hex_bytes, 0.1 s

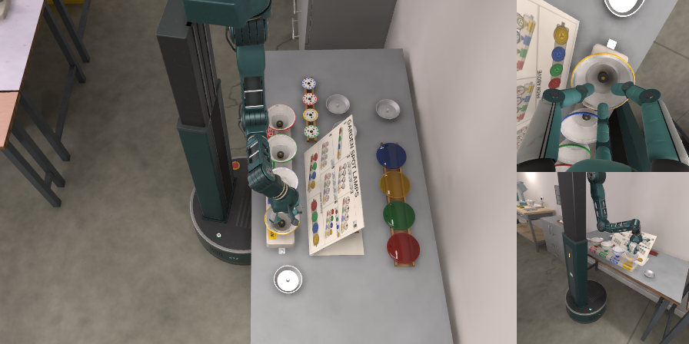R 41 1575 684, -1 100 -1, -99 -1 16, 31, tips 0 -24 153, 21 12 152, -21 12 152. Base. Camera 1741, -2 88 47, 100 3 0

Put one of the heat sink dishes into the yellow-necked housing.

88A7E47D97FF7FE88FC9F800800800800800800800800800800800800
